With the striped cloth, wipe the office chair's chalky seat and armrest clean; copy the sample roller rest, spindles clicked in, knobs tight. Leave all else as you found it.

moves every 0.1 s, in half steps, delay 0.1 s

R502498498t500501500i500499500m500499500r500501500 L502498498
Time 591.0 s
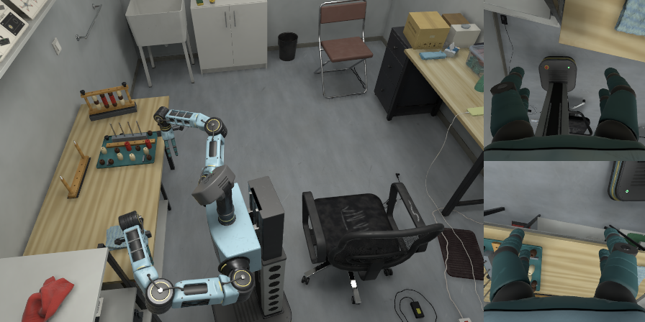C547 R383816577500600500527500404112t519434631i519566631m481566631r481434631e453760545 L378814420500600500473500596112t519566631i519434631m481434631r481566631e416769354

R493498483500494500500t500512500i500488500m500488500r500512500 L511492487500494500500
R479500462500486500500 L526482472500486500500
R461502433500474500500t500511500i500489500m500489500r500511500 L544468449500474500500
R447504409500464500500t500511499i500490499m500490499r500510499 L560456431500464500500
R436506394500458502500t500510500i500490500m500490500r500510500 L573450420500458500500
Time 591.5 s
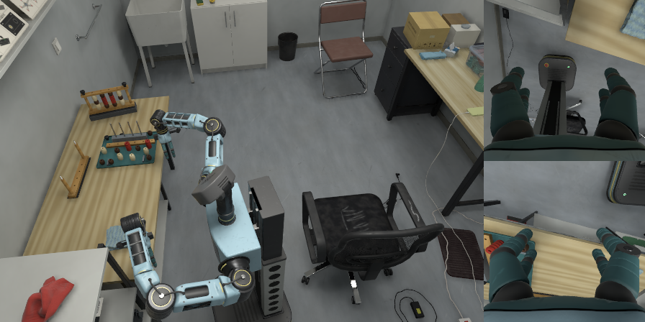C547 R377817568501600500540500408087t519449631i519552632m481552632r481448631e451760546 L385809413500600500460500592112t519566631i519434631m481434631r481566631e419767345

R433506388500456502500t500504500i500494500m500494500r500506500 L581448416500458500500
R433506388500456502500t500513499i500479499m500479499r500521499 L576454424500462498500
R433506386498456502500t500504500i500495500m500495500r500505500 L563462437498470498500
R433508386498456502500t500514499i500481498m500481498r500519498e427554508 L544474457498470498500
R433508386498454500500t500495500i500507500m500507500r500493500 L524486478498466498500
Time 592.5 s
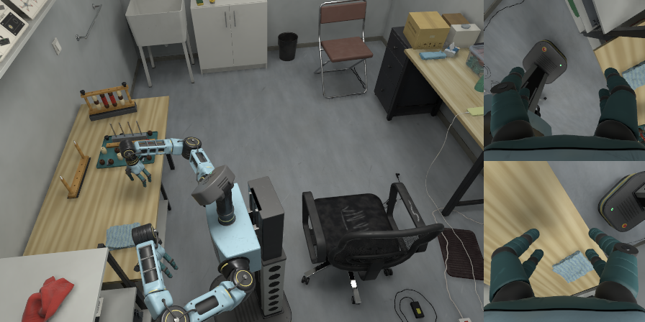C547 R347821516501600499590499457071t519456631i519543631m481543631r481456631e415795542 L400800397500600500402500522112t519566631i519434631m481434631r481566631e431760329

R446502373502454502500e411520435 L504498496500370500500
R450502375502454502500e417508431 L504498498502368500500
R452504378500454502500e424496430 L504498498502368500500
R454506376500454502500e433488430 L502500500502368500500
R454506376498454502500e438474429 L502500498500370500500
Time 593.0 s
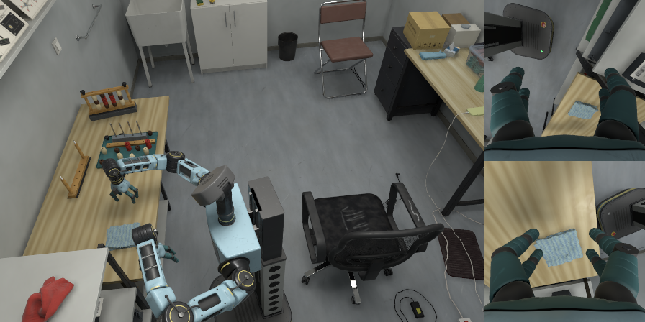C547 R336822491501600500599500488071t519456631i519544631m481544631r481456631e396796527 L400800397500600500423500436112t519566631i519434631m481434631r481566631e435753329

R456506376500454502500e442466425 L502498498500398500500
R456506376500454502500e444456419 L502498498500440500500
R461504390500460502500e454462422 Le506492502
R467502411498468502500
R479502442498468502500
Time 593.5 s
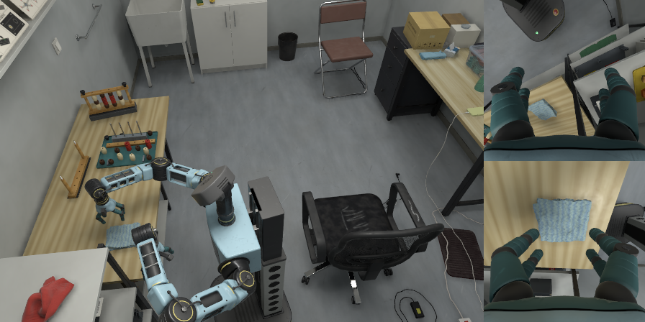C547 R326823466501600501598499520071t519456631i519544631m481544631r481456631e385789510 L400800397500600500460500408112t519566631i519434631m481434631r481566631e437750331

R490502471498464502500
R499500490500448502500
R502500498500432502500
R502498500500412502500
R502498500498398500500
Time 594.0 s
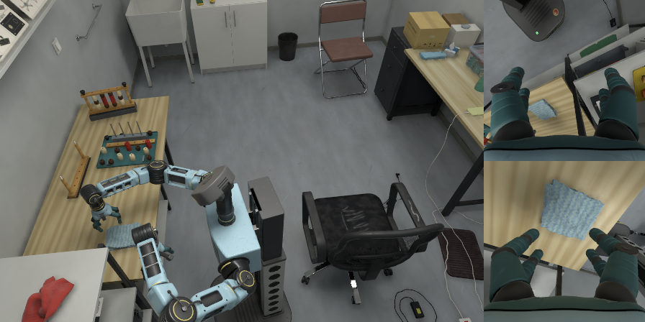C547 R325824462500600501580500560071t519456631i519544631m481544631r481456631e384788507 L400800397500600500459500409112t519566631i519434631m481434631r481566631e437749331

R502498500500388500500
R502500500500384500500
R502500500500382500500
R502498500500382500500
R502498500500408500500
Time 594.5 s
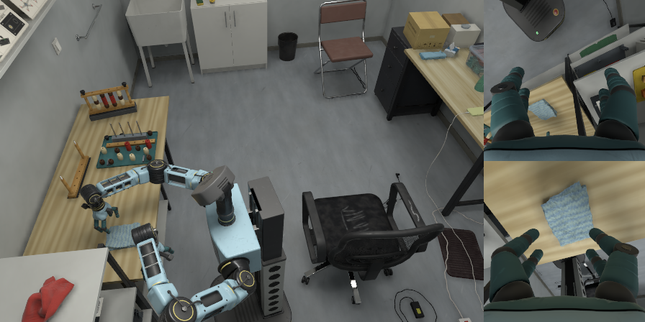C547 R325824462500600500505500600071t519456631i519544631m481544631r481456631e384788507 L400800397500600500459500409112t519566631i519434631m481434631r481566631e437749331

R502498498500446500500
hold
hold
R504498500
hold
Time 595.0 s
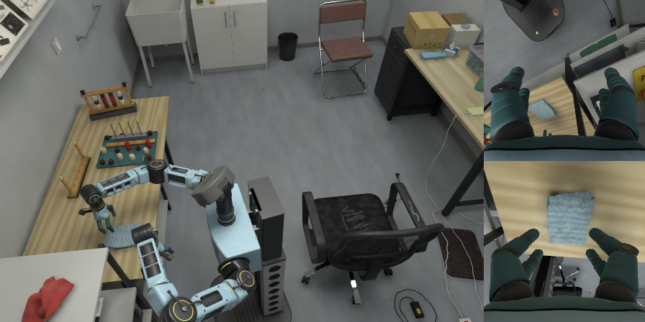C547 R325824462500600500481500598071t519456631i519544631m481544631r481456631e384787507 L400800397500600500459500409112t519566631i519434631m481434631r481566631e437749331

hold
hold
hold
R504496498 L506498498
hold
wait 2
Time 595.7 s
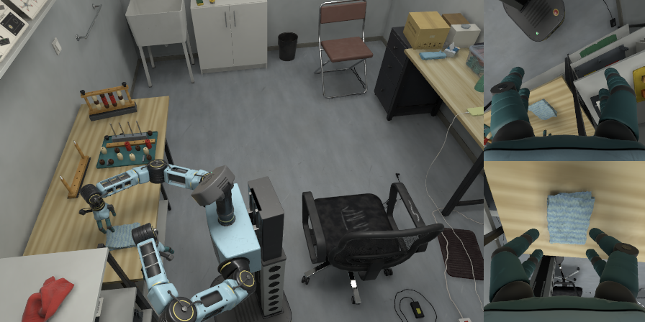C547 R325824462500600500482500598071t519456631i519544631m481544631r481456631e384787507 L400799397500600500459500409112t519566631i519434631m481434631r481566631e438749330

hold
R506522502
R509550509500502502500
R513580515500504502500
R514598519500506500500
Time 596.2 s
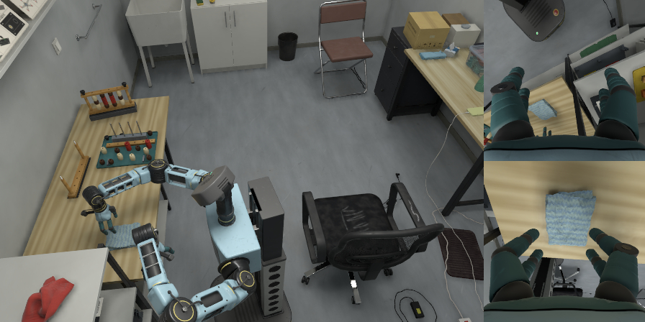C547 R326831463500600500483500598071t519456631i519544631m481544631r481456631e385791510 L400799397500600500459500409112t519566631i519434631m481434631r481566631e438749330

R514610519500506500500
R514610519500506500500
R511594513
R507572507
R506542502498502500500
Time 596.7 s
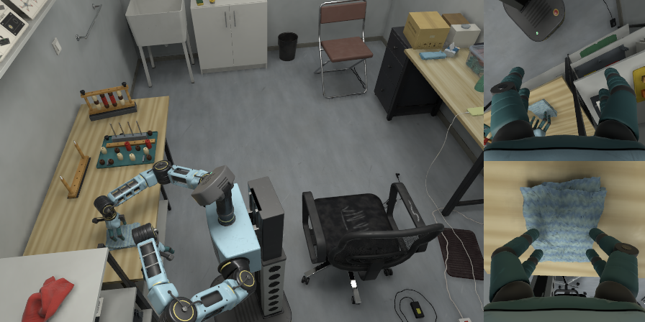C547 R328853467500600500486500599071t519456631i519544631m481544631r481456631e388799514 L400799397500600500459500409112t519566631i519434631m481434631r481566631e438749330

R504518500
hold
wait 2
R502500498
R502506498
R502510498
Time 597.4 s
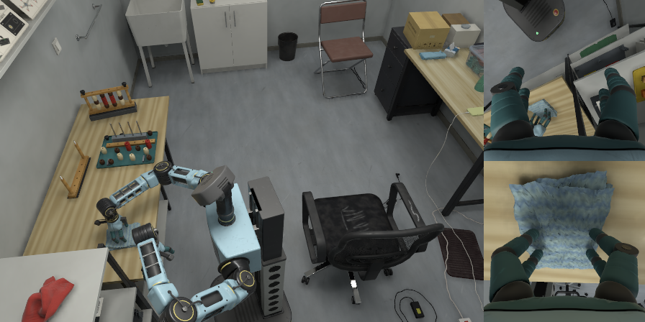C547 R328856467500600500487500599071t519456631i519544631m481544631r481456631e388800515 L400799397500600500459500409112t519566631i519434631m481434631r481566631e438749330

R502512500
R502512500
R502512500
R502512498
R502512498
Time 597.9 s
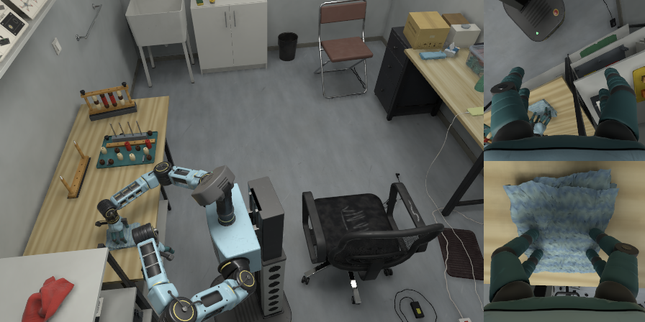C547 R328859467500600500487500599071t519456631i519544631m481544631r481456631e389801514 L400799397500600500459500409112t519566631i519434631m481434631r481566631e438749330

R502514498
R502498500
R502496500
hold
hold
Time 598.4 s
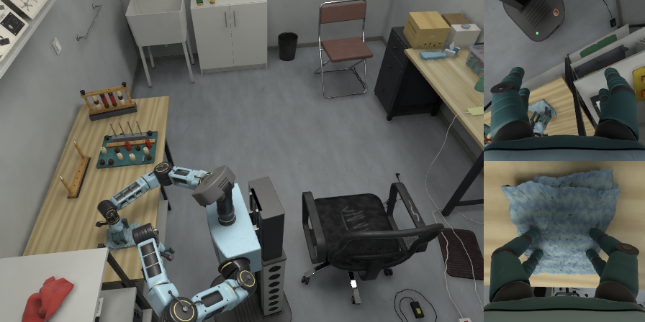C547 R328859467500600500487500599071t519456631i519544631m481544631r481456631e389801514 L400799397500600500459500409112t519566631i519434631m481434631r481566631e438749330

hold
Rm500501499r500499499
Rt500501500i500500499m500500499r500500499
Rt500505501i500496500m500495500r500505500
R502502498t500506500i500495500m500494500r500506500
Ri500494500
Rt500505500i500495500m500495500r500505500
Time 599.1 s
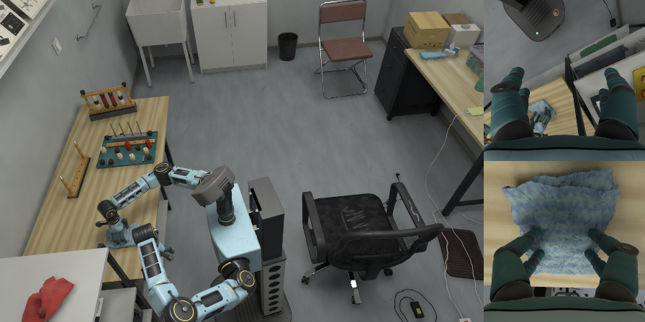C547 R328859467500600500487500599064t519461631i519541631m481540631r481460631e389801514 L400799397500600500459500409112t519566631i519434631m481434631r481566631e438749330

R502502500t500505500i500495500m500495500r500505500
Rt500505500i500495500m500495500r500505500
R502504500t500505500i500495500m500495500r500505500
Rt500505500i500495500m500495500r500505500
Rt500505500i500495500m500495500r500505500
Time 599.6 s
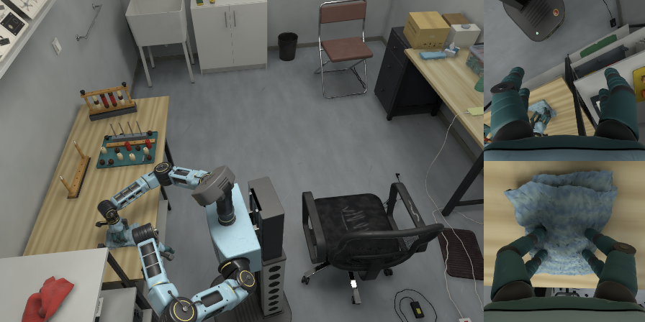C547 R328859467500600500487500599053t519467631i519536631m481536631r481465631e389801514 L400799397500600500459500409112t519566631i519434631m481434631r481566631e438749330

Rt500505500i500495500m500495500r500505500
Rt500505500i500495500m500501500r500505500
Rt500505500i500501500r500505500
Rt500505500r500500501
Rt500505500r500499500
Rt500505500
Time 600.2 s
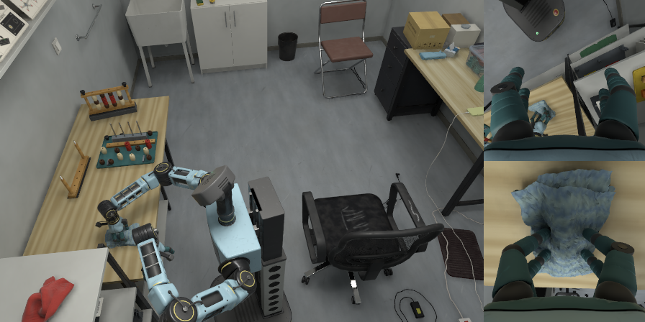C547 R328859467500600500487500599044t519474631i519534631m481535631r481469631e389801514 L400799397500600500459500409112t519566631i519434631m481434631r481566631e438749330

Rt500505500
Rt500505500
Rt500506499
Rt500506499
Rt500506500
